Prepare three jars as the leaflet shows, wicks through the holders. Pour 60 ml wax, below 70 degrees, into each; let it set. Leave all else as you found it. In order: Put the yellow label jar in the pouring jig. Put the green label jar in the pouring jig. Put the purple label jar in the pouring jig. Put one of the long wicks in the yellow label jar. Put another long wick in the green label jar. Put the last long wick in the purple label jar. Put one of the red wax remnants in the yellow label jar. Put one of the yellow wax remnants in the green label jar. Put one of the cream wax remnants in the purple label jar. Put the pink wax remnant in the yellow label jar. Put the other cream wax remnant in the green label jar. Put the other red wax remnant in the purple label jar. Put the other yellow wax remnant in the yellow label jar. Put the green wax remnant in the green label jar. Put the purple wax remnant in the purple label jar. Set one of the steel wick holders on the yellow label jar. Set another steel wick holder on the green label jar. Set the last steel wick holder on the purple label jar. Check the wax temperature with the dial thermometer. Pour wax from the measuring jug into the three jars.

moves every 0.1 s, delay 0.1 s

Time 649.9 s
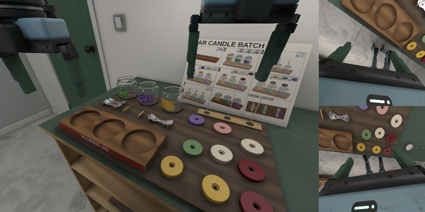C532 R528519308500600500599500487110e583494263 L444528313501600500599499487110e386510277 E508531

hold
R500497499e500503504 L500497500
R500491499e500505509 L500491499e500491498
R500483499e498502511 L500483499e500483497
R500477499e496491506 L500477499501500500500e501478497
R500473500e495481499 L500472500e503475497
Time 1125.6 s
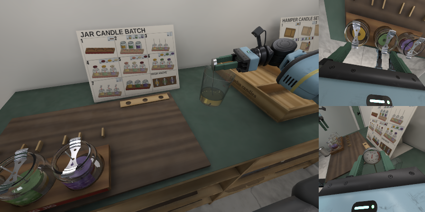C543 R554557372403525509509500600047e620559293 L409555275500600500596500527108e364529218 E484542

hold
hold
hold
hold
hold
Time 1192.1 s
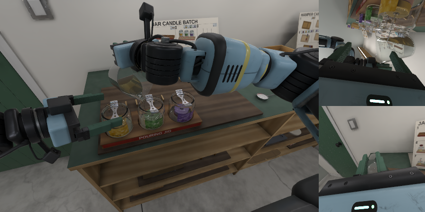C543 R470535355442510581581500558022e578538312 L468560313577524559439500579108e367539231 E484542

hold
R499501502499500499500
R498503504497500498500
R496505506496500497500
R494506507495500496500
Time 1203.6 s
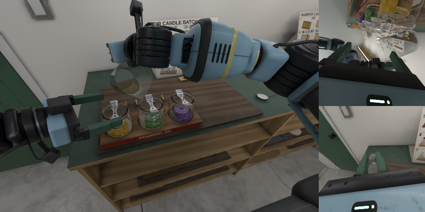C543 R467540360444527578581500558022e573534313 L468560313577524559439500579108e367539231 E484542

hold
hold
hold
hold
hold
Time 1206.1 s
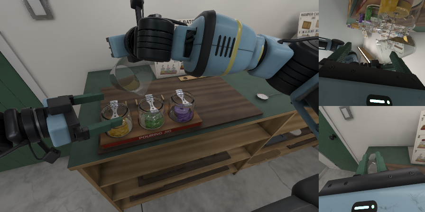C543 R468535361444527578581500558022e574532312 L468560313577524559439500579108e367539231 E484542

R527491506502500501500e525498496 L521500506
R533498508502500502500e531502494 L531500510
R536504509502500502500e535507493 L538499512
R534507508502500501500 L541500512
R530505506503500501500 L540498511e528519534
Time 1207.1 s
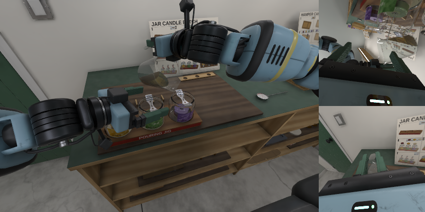C543 R495536367443520579581500559022e599537305 L496560321577524559439500579108e384555255 E484542

hold
hold
R500499500
hold
R500499500501500501500
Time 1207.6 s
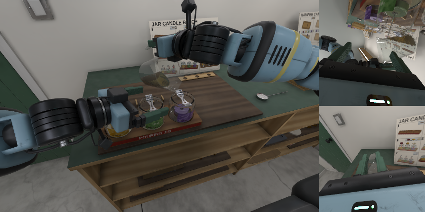C543 R495537367443521579581500558022e600537305 L496560321577524559439500579108e384556255 E484542

hold
hold
hold
hold
hold
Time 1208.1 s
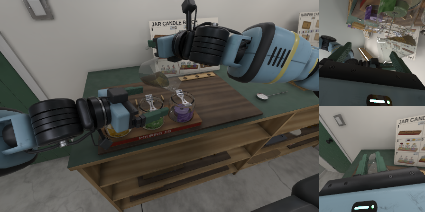C543 R495537367443520580581500558022e600537305 L496560321577524559439500579108e384556255 E484542

hold
hold
hold
hold
hold
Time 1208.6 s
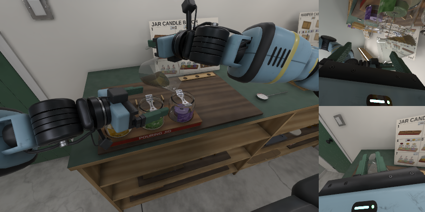C543 R495537367443520580581500558022e600537305 L496560321577524559439500579108e384556255 E484542

hold
hold
hold
hold
hold
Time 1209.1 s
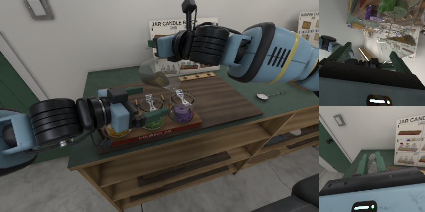C543 R495537367443520580581500558022e600537305 L496560321577524559439500579108e384556255 E484542

hold
hold
R501500498
R502500497501500501500
R503499497502500501500
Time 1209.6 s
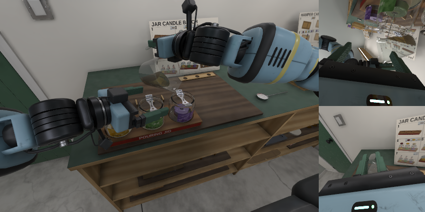C543 R496537366443519580581500559022e601537305 L496560321577524559439500579108e384556255 E484542

R504498496502500501500
R504497495503500502500
R504498495503500502500
R503499496503500502500
R503498497502500502500
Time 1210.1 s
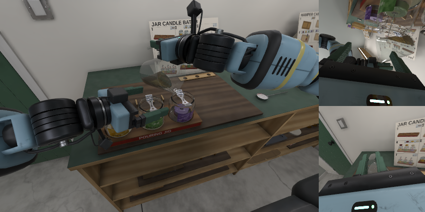C543 R497536364442514580581500558022e603540304 L496560321577524559439500579108e384556255 E484542

R502497497502500502500
R502497498
R501498498501500501500
R501498499501500501500
R501499499
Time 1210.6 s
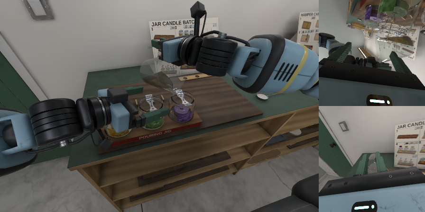C543 R498535363442510581581500559022e604541303 L496560321577524559439500579108e384556255 E484542

R501498499501500501500
R501498498502500501500
hold
R500498499
R500498499501500501500
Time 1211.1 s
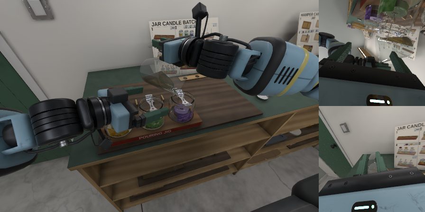C543 R499535362442508581581500558022e605542303 L496560321577524559439500579108e384556255 E484542

R501498498
R501499499501500501500
R501498499
R501498499501500500500
R501498499501500501500
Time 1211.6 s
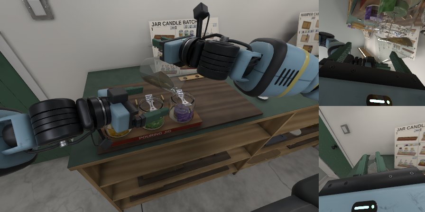C543 R499534362442506581581500558022e605543303 L496560321577524559439500579108e384556255 E484542

R501498498501500501500
R501499498501500501500
R501498499
R501499499501500501500
R501498499
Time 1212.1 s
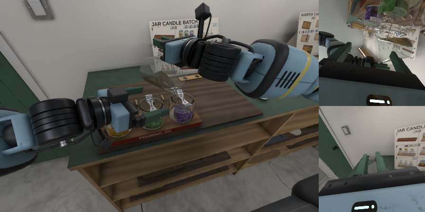C543 R500533361442504581581500559022e606543302 L496560321577524559439500579108e384556255 E484542

R501498499501500500500
R501498499502500500500
R501499499502500501500
R501499499
hold
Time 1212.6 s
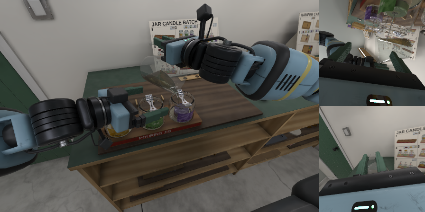C543 R500533361441502581581500559022e607544302 L496560321577524559439500579108e384556255 E484542

R500498498501500501500
hold
R501499498501500501500
hold
R501498499501500501500
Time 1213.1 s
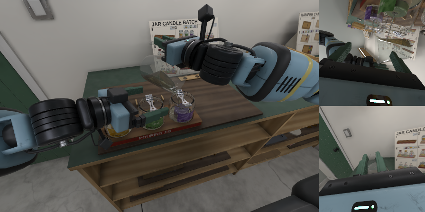C543 R500532360441500581581500559022e607545302 L496560321577524559439500579108e384556255 E484542

R501498499e502497499
R501498498501500501500
hold
hold
hold
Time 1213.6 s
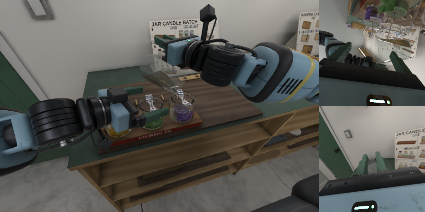C543 R501532359441498581581500559022e607544301 L496560321577524559439500579108e384556255 E484542

hold
hold
hold
hold
hold
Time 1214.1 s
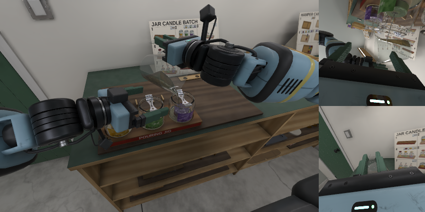C543 R501532359442498581581500558022e608544301 L496560321577524559439500579108e384556255 E484542

hold
hold
hold
hold
hold
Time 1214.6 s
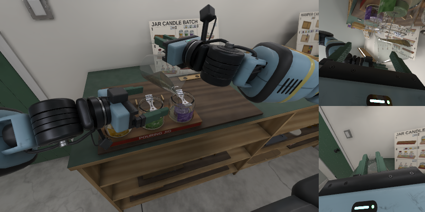C543 R501532359442498581581500558022e608544301 L496560321577524559439500579108e384556255 E484542

hold
hold
hold
hold
R500500501
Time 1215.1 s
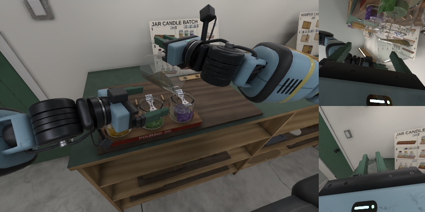C543 R501532359442498581581500558022e607544301 L496560321577524559439500579108e384556255 E484542

R498502503499500498500
R496504505496500497500
R494505507494500496500
R493505509494500495500
R493506509493500495500
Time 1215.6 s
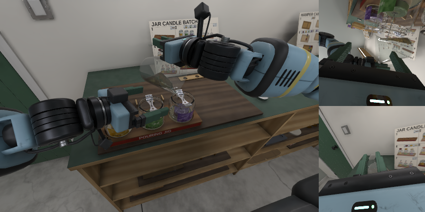C543 R499534362442506581581500558022e606542303 L496560321577524559439500579108e384556255 E484542

R493506509493500495500
R495505507494500496500
R496503505496500497500
R498502503
R499500501
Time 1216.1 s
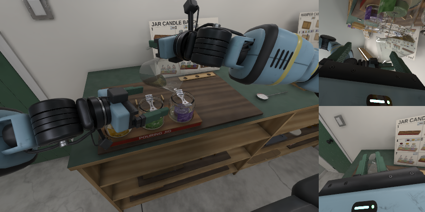C543 R496537366443519580581500558022e601538305 L496560321577524559439500579108e384556255 E484542

hold
hold
hold
hold
hold
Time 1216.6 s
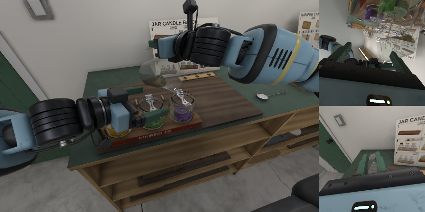C543 R496537366443519580581500558022e601538305 L496560321577524559439500579108e384556255 E484542

hold
hold
hold
hold
hold
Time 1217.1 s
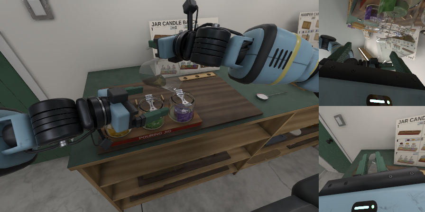C543 R496537366443519580581500558022e601538305 L496560321577524559439500579108e384556255 E484542

hold
hold
hold
hold
hold
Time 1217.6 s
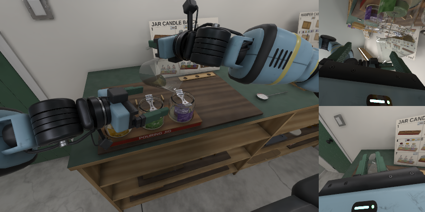C543 R496537366443519580581500558022e601538305 L496560321577524559439500579108e384556255 E484542

hold
hold
hold
hold
hold
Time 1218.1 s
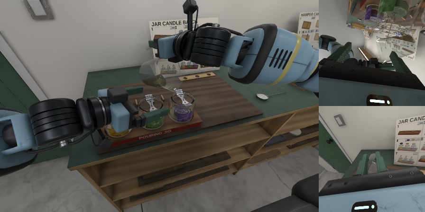C543 R496537366443519580581500558022e601538305 L496560321577524559439500579108e384556255 E484542

hold
hold
hold
hold
hold
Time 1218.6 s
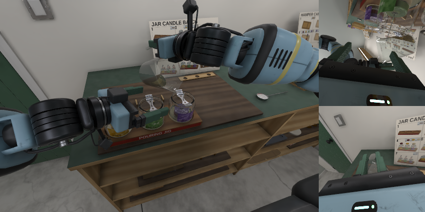C543 R496537366443519580581500558022e601538305 L496560321577524559439500579108e384556255 E484542

hold
hold
hold
hold
hold
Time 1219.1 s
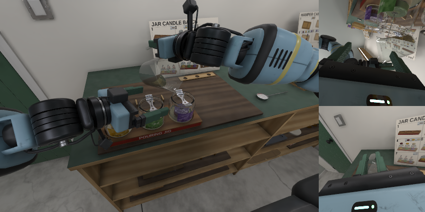C543 R496537366443519580581500558022e601538305 L496560321577524559439500579108e384556255 E484542

hold
hold
hold
hold
hold
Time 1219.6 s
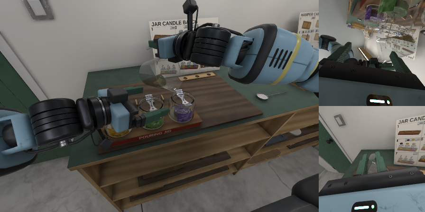C543 R496537366443519580581500558022e601538305 L496560321577524559439500579108e384556255 E484542

hold
hold
hold
hold
hold
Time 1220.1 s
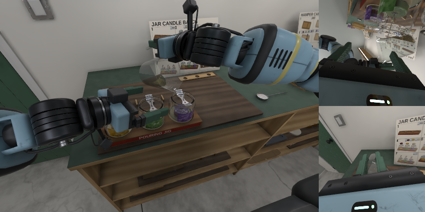C543 R496537366443519580581500558022e601538305 L496560321577524559439500579108e384556255 E484542

hold
hold
hold
hold
hold
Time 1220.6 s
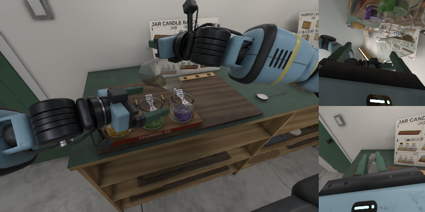C543 R496537366443519580581500558022e601538305 L496560321577524559439500579108e384556255 E484542

hold
hold
hold
hold
hold
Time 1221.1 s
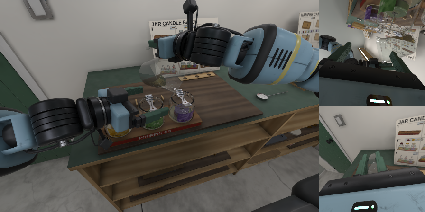C543 R496537366443519580581500558022e601538305 L496560321577524559439500579108e384556255 E484542

hold
hold
hold
hold
hold
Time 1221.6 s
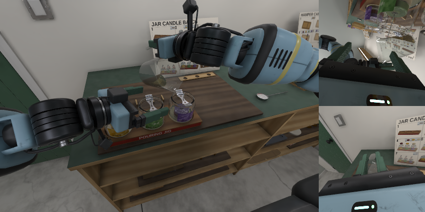C543 R496537366443519580581500558022e601538305 L496560321577524559439500579108e384556255 E484542

hold
hold
hold
hold
R505493502497501498500 L488498493e488495489
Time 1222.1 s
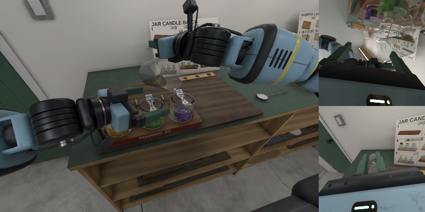C543 R496537366443519580581500558022e601538305 L496560321577524559439500579108e384556255 E484542

R510488505495502496500 L474497486e479490478
R518490510492503494500 L461495480e469484465
R525500514488505492500 L455494477e465479455
R530506516486505491500 L453494476e468474450
R529510515487505492500 L454494476e473469448
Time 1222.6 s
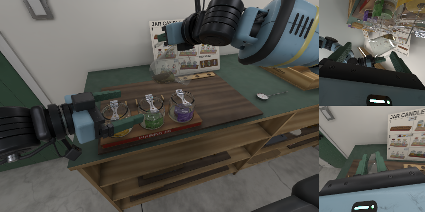C543 R505534371450537578584500554022e603531303 L478557313577524560439500579108e372549241 E484542

R523511512489504494500 L463496480e480471455
R518510509491503495500 L472496485
R515509507493503495500 L476497488
R515510507493503495500e500495499 L476497489e491503472
R519514509491503495500e499496499 L469496485e492522463
